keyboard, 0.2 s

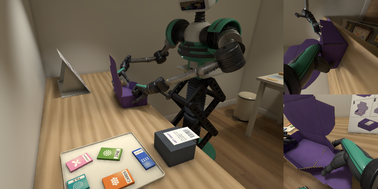R -137 426 1188, 35 71 -62, -87 1 -49, 96, tips 15 -13 123, 24 106 124, 6 106 125, -10 40 67, -21 39 60. L -47 436 916, -71 70 -11, 25 11 -96, 3, tips 15 -38 122, 24 -56 123, 9 -56 123, -10 -43 56, -22 -42 51. Base. Camera 475, 0 39 92, 100 -1 0

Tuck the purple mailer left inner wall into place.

L> x3
